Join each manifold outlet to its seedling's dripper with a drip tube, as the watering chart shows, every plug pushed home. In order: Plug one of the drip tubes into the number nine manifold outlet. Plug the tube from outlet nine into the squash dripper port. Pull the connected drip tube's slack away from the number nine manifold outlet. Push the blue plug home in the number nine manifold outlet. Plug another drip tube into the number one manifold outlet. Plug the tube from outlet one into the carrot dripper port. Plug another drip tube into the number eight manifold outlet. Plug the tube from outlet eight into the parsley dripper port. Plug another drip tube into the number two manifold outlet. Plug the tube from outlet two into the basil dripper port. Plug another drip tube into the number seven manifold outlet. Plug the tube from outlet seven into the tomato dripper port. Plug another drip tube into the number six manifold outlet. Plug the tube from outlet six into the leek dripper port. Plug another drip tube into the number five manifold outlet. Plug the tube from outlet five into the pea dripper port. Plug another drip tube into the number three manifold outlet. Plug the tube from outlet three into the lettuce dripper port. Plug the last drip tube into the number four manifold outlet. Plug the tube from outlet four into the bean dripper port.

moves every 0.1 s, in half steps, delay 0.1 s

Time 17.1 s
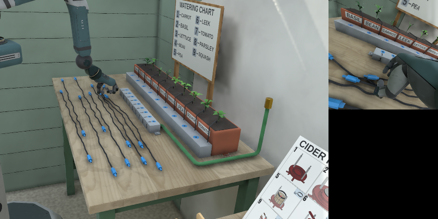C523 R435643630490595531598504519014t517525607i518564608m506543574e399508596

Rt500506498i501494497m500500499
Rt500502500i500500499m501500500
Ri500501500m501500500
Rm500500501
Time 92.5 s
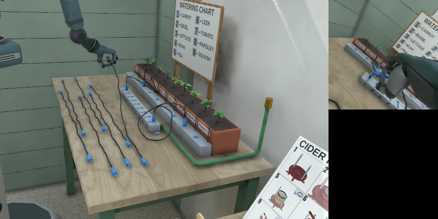C523 R441602627523596518581471551002t518534606i519557607m506545562e382478583

R563436423463482456500i502489494
R571454413461486459500
R576470406460490461500
R577484404460494463500
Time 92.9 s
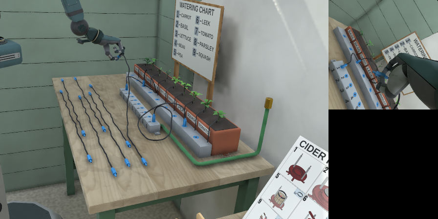C523 R456590609550586495564466569002t518534606i519557607m506545562e381474573

R579496401459496465500
R581506401459500469500
R580516399458500471500
R578526399458502471500
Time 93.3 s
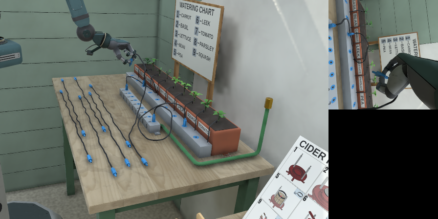C523 R472589590567570475556473578002t518534606i519557607m506545562e387477568

R577540404459502475500
R572558409459502479500
R561584423466504484500
R546604442477504488500
